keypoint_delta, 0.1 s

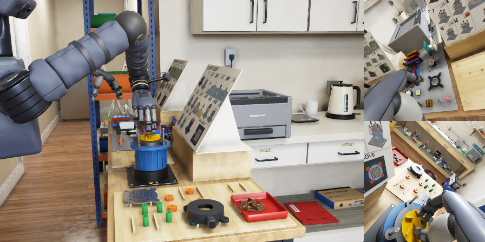R -113 271 1191, 2 100 -4, 26 -4 -96, 18, tips 16 29 124, 24 62 126, 6 62 125, -10 43 56, -22 42 51. L -321 206 1515, 0 100 0, -85 0 -53, 96, tips 15 12 123, 21 -106 124, 4 -106 125, -13 -107 122, -28 -104 102. Base. Camera 446, 0 20 98, 100 1 0

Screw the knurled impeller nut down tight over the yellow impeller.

R500502500502500487498501514t500501500i500500500m500500500r500499500l500500500 L500500500 B500500500
